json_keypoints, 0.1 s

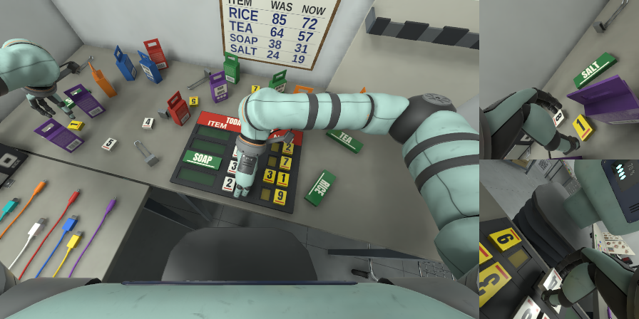R 296 -6 48, 3 13 -99, -97 26 0, 32, tips 14 14 105, 18 59 105, 4 58 105. L 516 549 64, -13 2 -99, -18 -98 0, 56, tips 13 -5 104, 18 -73 105, 3 -73 105. Base. Head 0 54. Camera 144 2 500, 45 0 -89, 0 -100 0
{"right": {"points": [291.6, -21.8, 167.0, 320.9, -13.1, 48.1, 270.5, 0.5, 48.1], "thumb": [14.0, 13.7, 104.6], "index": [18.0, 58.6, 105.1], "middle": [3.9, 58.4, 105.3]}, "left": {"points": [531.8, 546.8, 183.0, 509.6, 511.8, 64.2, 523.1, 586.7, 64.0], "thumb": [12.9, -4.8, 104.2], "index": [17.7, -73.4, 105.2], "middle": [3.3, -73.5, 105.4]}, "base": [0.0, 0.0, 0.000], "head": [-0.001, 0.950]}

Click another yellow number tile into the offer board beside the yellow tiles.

{"right": {"points": [292.0, -21.7, 160.7, 313.7, -11.3, 41.7, 277.7, -1.7, 41.8], "thumb": [14.6, 37.7, 98.7], "index": [17.4, 44.0, 100.6], "middle": [4.1, 49.2, 102.3]}, "left": {"points": [532.9, 546.7, 181.9, 510.7, 511.5, 63.0, 524.4, 587.0, 62.9], "thumb": [12.7, -4.8, 104.1], "index": [17.7, -73.6, 105.2], "middle": [3.3, -73.2, 105.4]}}
